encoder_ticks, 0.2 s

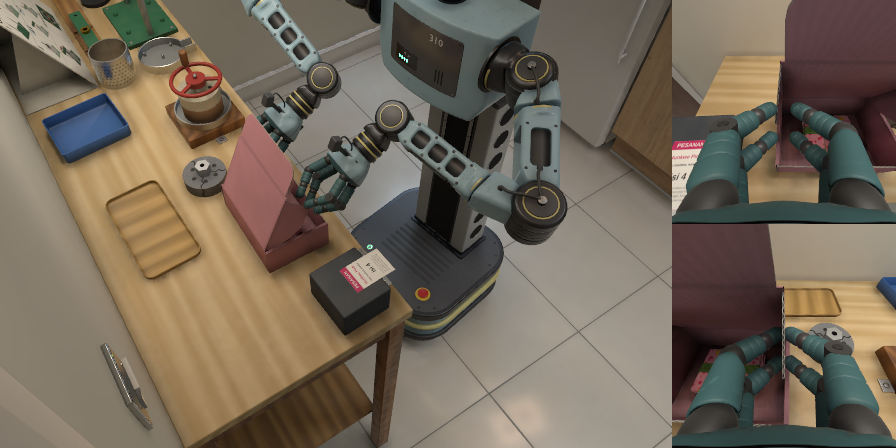R joints 114 32 -121 130 -145 85 27, 516 -111 129, 87 -12 -48, -13 -99 1, 0, tips 19 -6 130, 19 7 130, -19 7 130, -19 -6 131. L joints 71 47 -77 135 -158 83 -15, 510 85 152, 86 -15 -49, -17 -99 -1, 13, tips 19 15 131, 19 -15 132, -19 -15 131, -19 14 131. Torso joints 643. Base. Camera 940 683 1070, -38 -46 -81, -75 66 -2
3349,2407,668,3526,398,3014,2356,0,19,-6,130,19,7,130,-19,7,130,-19,-6,131,2859,2578,1176,3583,250,2987,1880,13,19,15,131,19,-15,132,-19,-15,131,-19,14,131,643,0,0,2048

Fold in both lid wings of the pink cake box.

3348,2407,668,3525,398,3013,2356,0,19,0,128,19,-4,125,-19,-5,125,-19,6,125,2943,2513,1261,3550,485,3084,1816,12,19,15,131,19,-15,132,-19,-14,131,-19,14,131,643,0,0,2048
